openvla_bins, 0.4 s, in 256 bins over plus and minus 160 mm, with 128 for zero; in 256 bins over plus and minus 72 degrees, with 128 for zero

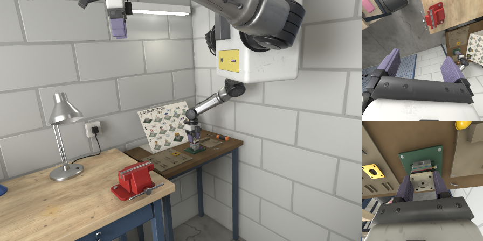R 84 121 1591, 6 96 27, 77 -22 60, 46. L -202 -288 803, 6 96 27, -16 -26 95, 94. Base. Camera 618, -6 -96 -27

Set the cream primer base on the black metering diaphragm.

128 134 129 128 128 128 166 128 128 128 128 128 128 255 128 128 128
